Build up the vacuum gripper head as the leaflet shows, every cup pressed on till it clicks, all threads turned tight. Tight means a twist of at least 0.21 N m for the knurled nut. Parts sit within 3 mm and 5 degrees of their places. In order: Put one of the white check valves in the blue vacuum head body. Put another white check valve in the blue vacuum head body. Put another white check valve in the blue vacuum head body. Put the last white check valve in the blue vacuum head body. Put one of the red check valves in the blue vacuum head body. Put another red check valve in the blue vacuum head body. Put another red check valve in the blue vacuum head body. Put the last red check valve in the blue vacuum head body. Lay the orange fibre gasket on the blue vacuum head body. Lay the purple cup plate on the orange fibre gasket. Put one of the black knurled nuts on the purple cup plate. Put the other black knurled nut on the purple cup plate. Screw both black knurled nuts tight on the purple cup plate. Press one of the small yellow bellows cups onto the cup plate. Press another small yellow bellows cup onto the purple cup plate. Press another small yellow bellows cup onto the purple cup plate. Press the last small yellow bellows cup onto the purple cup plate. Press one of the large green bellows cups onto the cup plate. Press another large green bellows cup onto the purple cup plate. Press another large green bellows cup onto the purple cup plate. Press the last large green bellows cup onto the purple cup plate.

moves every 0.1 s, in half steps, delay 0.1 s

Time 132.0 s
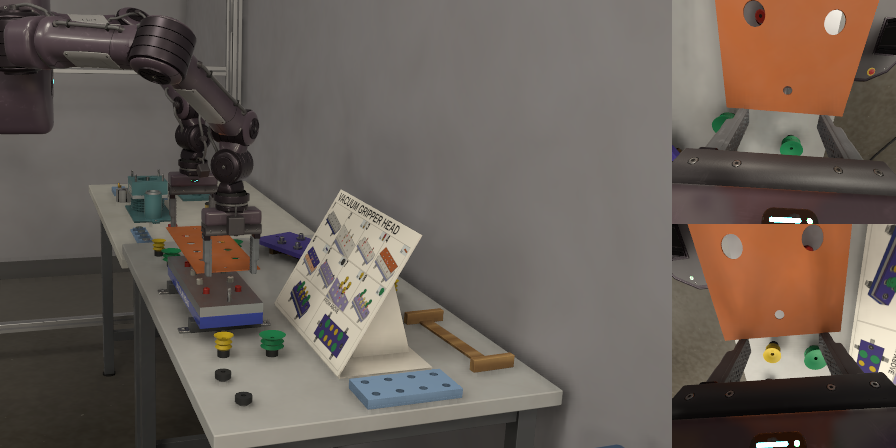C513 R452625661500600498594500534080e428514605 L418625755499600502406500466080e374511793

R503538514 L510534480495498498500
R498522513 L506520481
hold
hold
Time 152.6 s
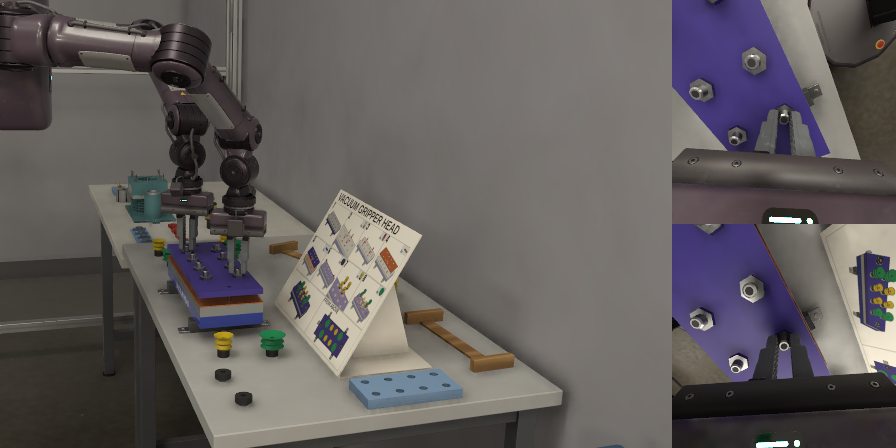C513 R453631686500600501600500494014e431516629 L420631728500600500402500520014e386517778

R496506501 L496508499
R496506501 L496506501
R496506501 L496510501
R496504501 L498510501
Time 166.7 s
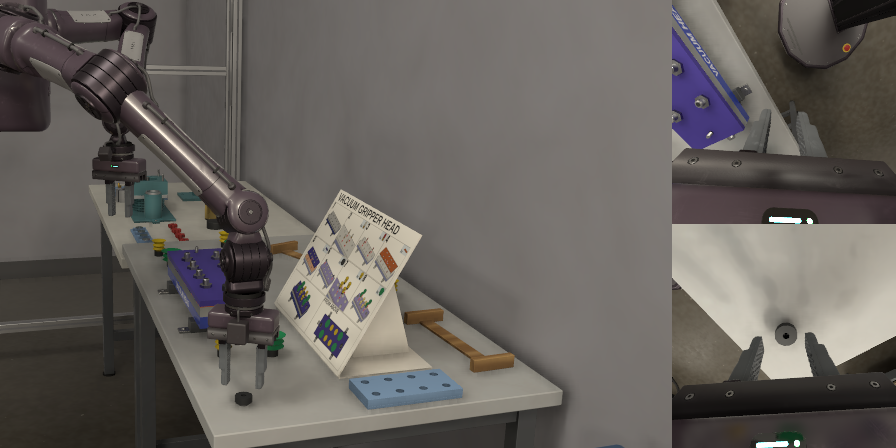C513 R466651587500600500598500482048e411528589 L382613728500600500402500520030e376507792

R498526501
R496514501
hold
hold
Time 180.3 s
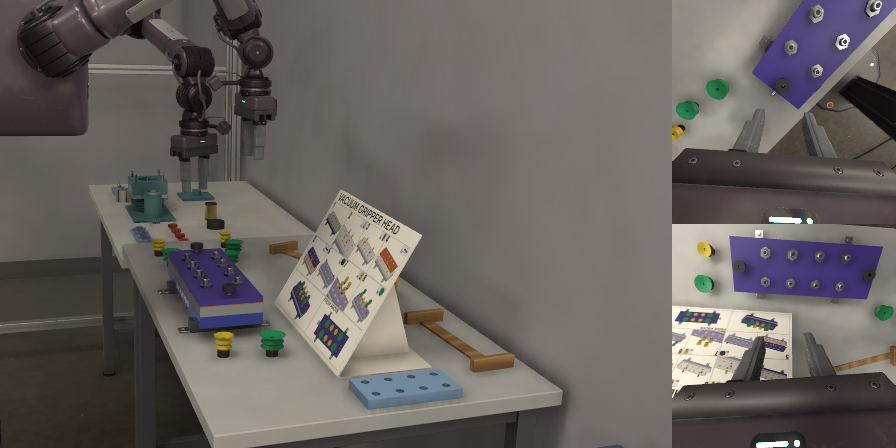C513 R458572702500600500452500588044e443475632 L420600746501600500442501419044e378502798

hold
hold
hold
hold
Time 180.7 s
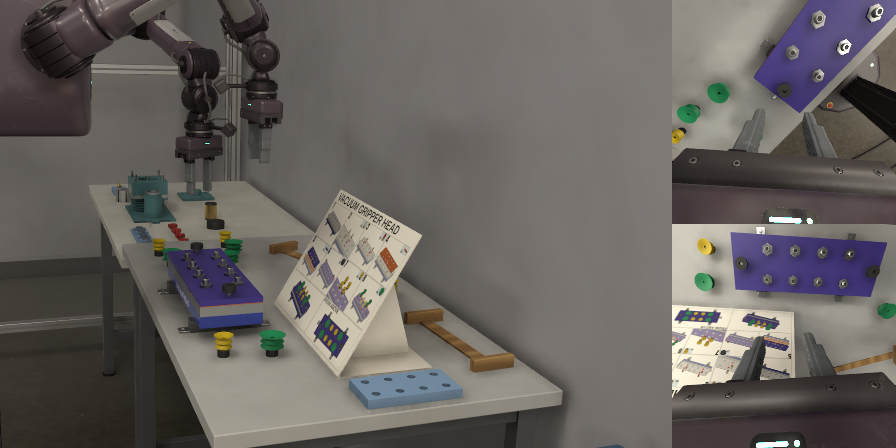C513 R462573701499600500453499588044e444475632 L424601745500600500442500419044e380502797

hold
R491522486500476500500 L496518501500480500500
R491548469500452500500 L500542500500458500500
R491566457500436500500 L499558496500442500500
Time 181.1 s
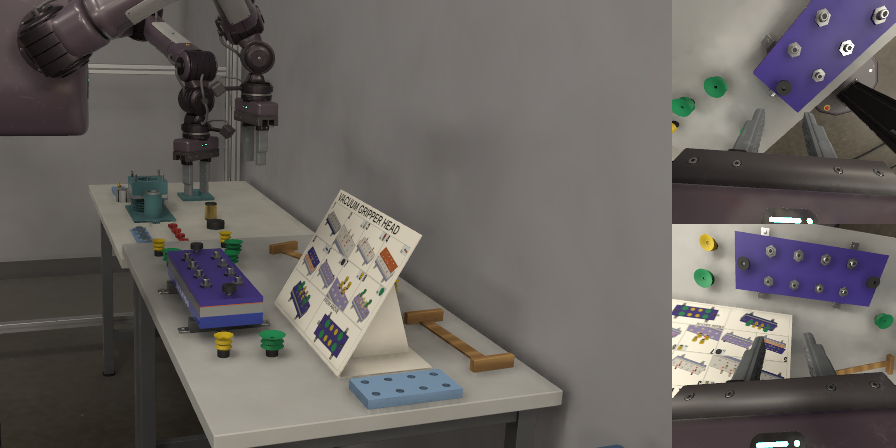C513 R459576699499600500442500581044e444475632 L422603746500600500451500413044e379503797

R486572450500426500500e514526480 L497566497500432500500
R481574447500424500500e520542474 L495570498500430500500
R478572451502424499500e526562465 L493570498501434497500
R478574451502422499500e523562464 L493564498501448497500
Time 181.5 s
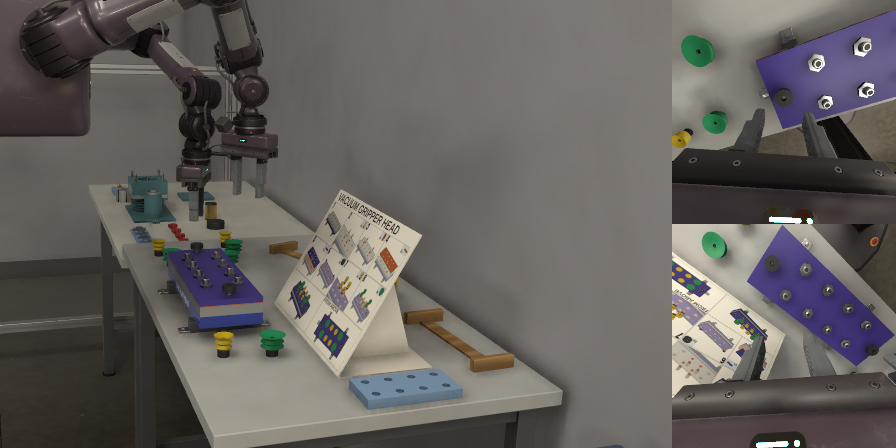C513 R457592689499600500407500538044e447481627 L422619745500600500500500400044e381513797

R482574451500422500500e518560468 L495552498500464500500
R484576450500422500500e515566469 L496530499500482500500
R482576451500422500500e511568466 L498508501
R481576452500422500500e507576461
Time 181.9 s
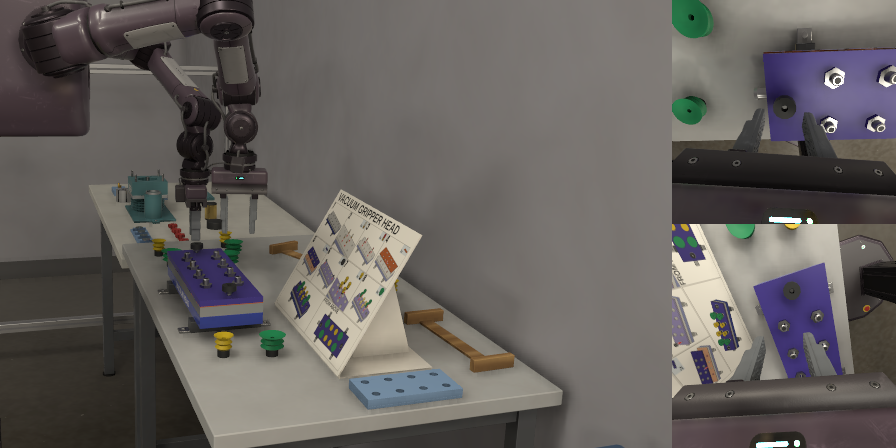C513 R453609678500600500402499479044e451495618 L421628745500600501523501403044e383521796

R481576454500424500500e502582457 L497498499500500500500
R486570460500436500500e497576463
R489556470500452500500e496550478
R492530484502474499500e497522491
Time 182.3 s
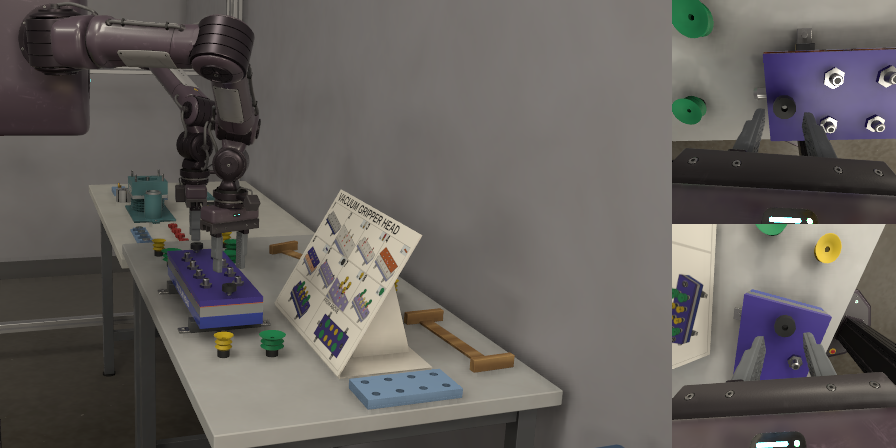C513 R450626669499600499426499433044e452512609 L421628745500600501523501403044e383521796

Re499506496
hold
hold
hold
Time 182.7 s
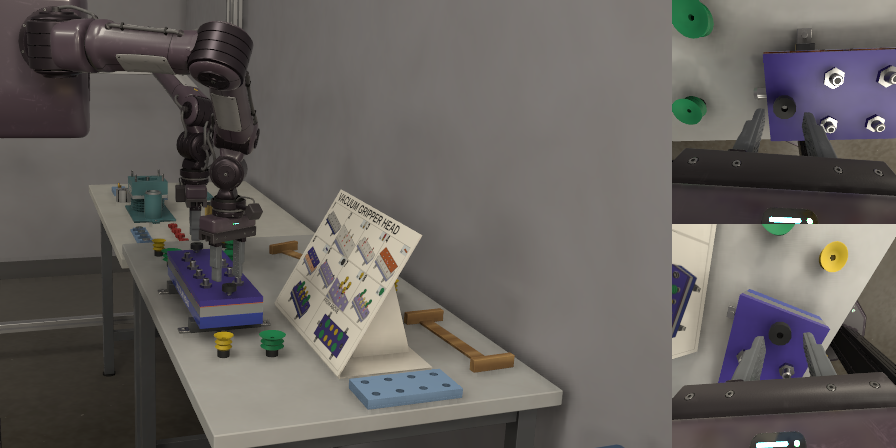C513 R450628667500600500431500427044e451515607 L421628745500600501523501403044e382521796

hold
R500500500 L500500500
R501500502 Le505496496
L500500500
hold
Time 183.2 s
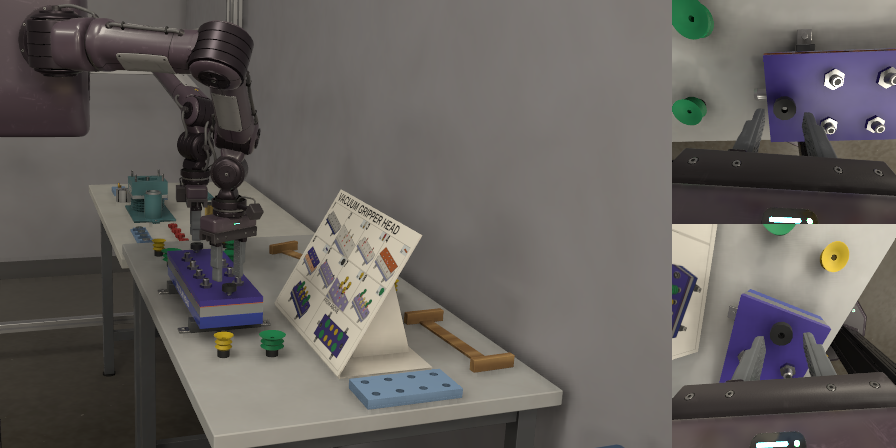C513 R450628668500600500431500427044e451515608 L422628745500600501523501403044e383521796

hold
hold
R499500498500492500500 L499506498499492498500
R500502500500482500500 L499516498499486498500
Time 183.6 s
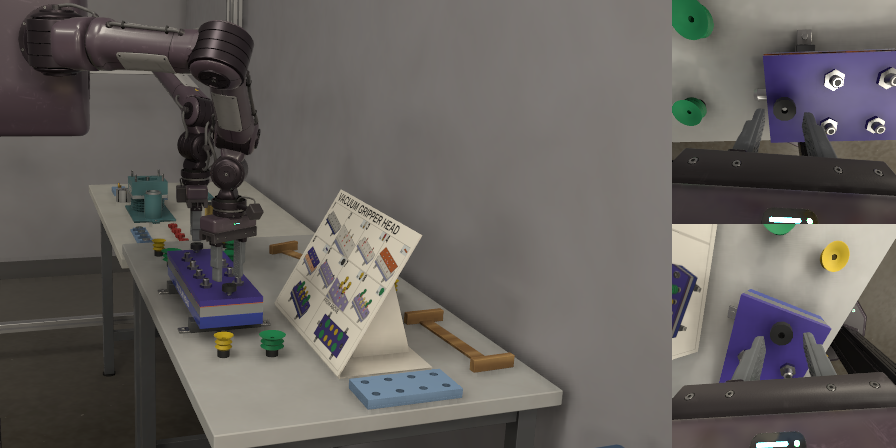C513 R450628668500600500432500427044e451515608 L422628745500600501523500403044e383521795

R501504502499478498500 L497526499
R501504502499478498500 L499530498
R500504500500480500500 L497518499
R500508500500482500500 L498504501500500500500
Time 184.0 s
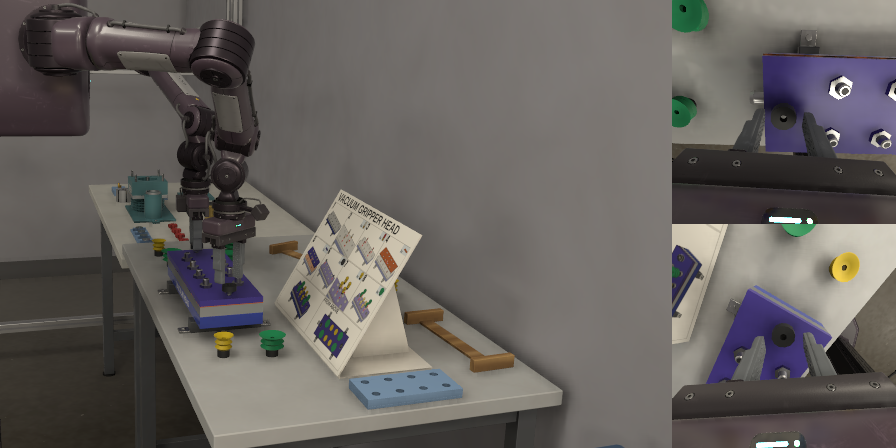C513 R450629668500600500445500417044e452514609 L422634745501600500529500404044e383524795

R500520500500488500500
R497528499500494500500
R497520499
hold
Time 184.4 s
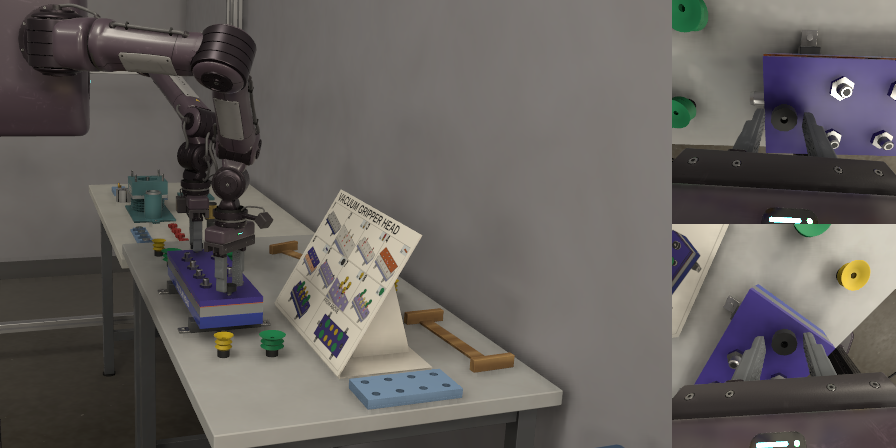C513 R451634668500600499451500413044e452516611 L422635745500600500529500404044e383525795

hold
R500498500500500500477 L497498499500500500477
hold
R497498499
R497498499
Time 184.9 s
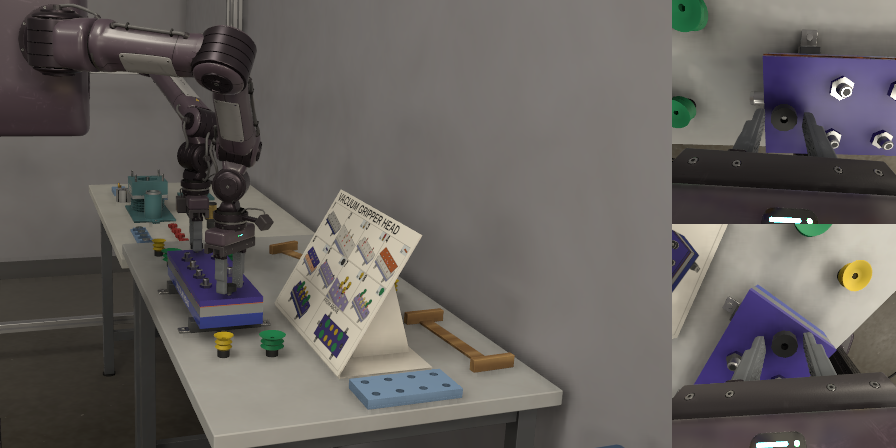C513 R451635668500600499451499413044e452517612 L422634745500600500529500404043e383525795

hold
hold
R498498501502508499500 L497498499500508500500
R498498501500546500500 L499500498500546500490e513486493
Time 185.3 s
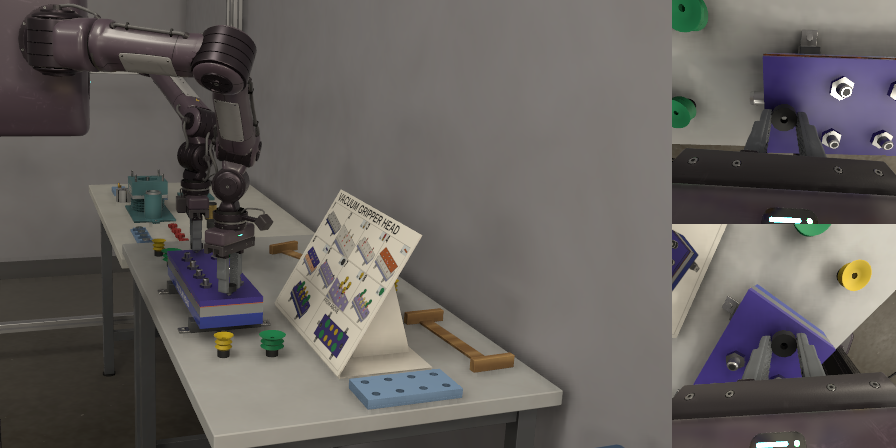C513 R451634668500600499451499413029e452517612 L422634745500600500529500404028e383525795

R498498501500588500490 L499500498500586500500
R498498501500606500500 L499500498500604500500
R498498501500608500500 L499500496500608500500
R498498501500608500500 L499500496500610500500e511488494
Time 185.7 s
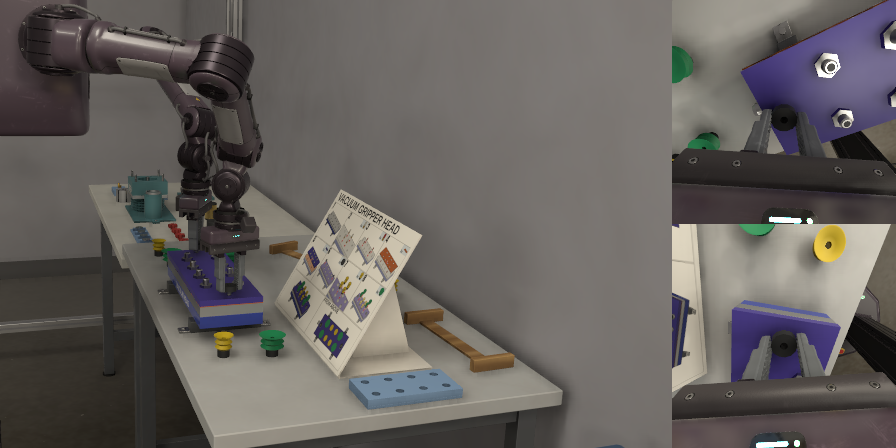C513 R451635668500600499412499452029e451521609 L422634746500600500475500403028e385521794

R498498501500608500500 L498500494500608500500e502502499
R498500501499608498500 L498500494500608500500
R498500501499606498500 L496500495498608501500e500504500
R498500501502608499500 L495500493498610501500
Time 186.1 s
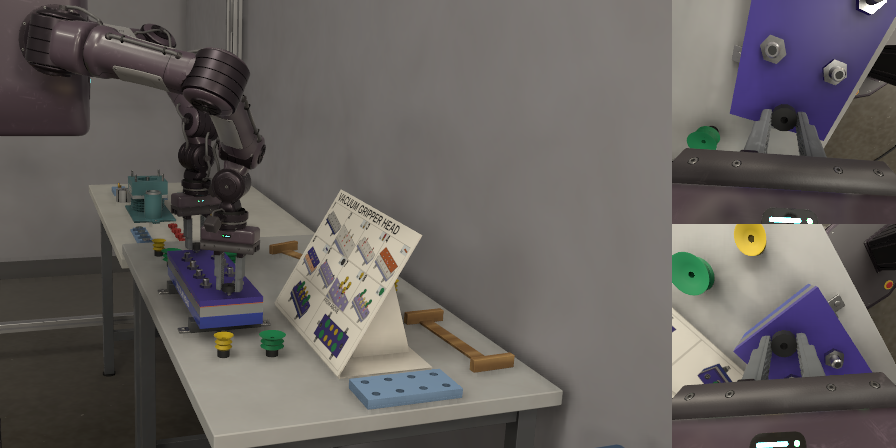C513 R451635668499600499405500532029e449526605 L422634746500600500412500453028e387519793

R498500501501608497500 L495500493498610501500e503504497
R498500501499608498500 L494500494498610501500e503502497
R498500501500608500500 L493500492500608500500e503506497
R498500501500608500500 L491500493501610502500e505504496
